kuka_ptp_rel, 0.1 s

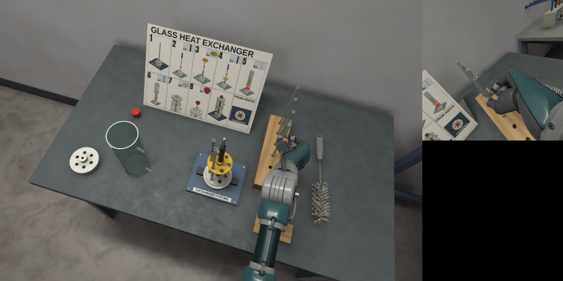R joints 50 33 -26 56 22 -36 90, 818 -362 187, 73 42 -54, 50 -87 0, 0, tips 15 35 124, 16 55 126, 6 43 68, -10 41 61, -21 40 55. Torso joints 664. Base. Camera 375 -235 918, 45 9 -89, 29 -96 4

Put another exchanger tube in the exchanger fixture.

PTP_REL {A1 0.09, A2 0.00, A3 0.03, A4 0.18, A5 -0.04, A6 -0.27, A7 0.02}
